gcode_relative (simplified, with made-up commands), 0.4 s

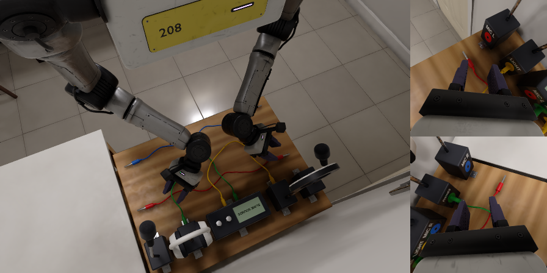R 200 -159 87, 42 -66 -62, -85 -53 -1, 41. L 200 190 87, 53 58 -62, 74 -67 1, 41. Base. Camera 396 -144 910, -37 17 -91, 40 91 0

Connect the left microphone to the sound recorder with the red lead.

T1 G91 G1 X-4.0 Y-32.9 Z-3.6 A-2.7 B-1.2 C-15.8 S41.1
T2 G91 G1 X2.7 Y3.5 Z-4.0 A2.4 B-2.0 C15.1 S41.4
